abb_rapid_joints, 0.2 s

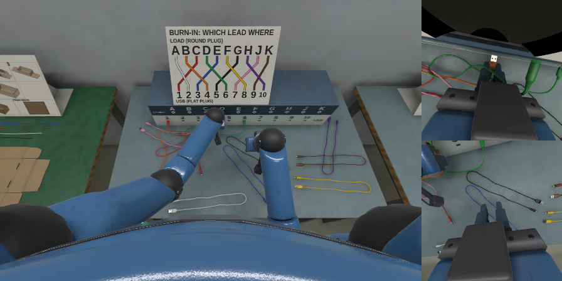R joints -9 -9 126 -3 -96 8, 440 -171 160, 37 0 -93, 1 -100 0, 21. L joints -28 24 62 -12 -66 31, 610 -14 42, 39 0 -92, 0 -100 0, 13. Torso joints 756. Base. Head 0 62. Camera 95 0 863, 47 0 -88, 0 -100 0
T_ROB_R: MoveAbsJ [-8.9,-8.7,125.9,-3.1,-95.6,7.6], vmax, fine, tool0;
T_ROB_R: g_MoveTo 20.6;
T_ROB_L: MoveAbsJ [-27.5,24.5,61.9,-11.8,-66.1,30.5], vmax, fine, tool0;
T_ROB_L: g_MoveTo 13.3;
Set_torso [755.7];
Set_base [0.0,0.0,0.0];
Set_head [0.0,62.0];

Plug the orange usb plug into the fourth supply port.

T_ROB_L: MoveAbsJ [-27.4,25.0,61.2,-11.7,-65.7,30.3], vmax, fine, tool0;
T_ROB_L: g_MoveTo 0.3;
Set_base [0.2,0.0,0.0];
Set_head [-0.1,62.0];
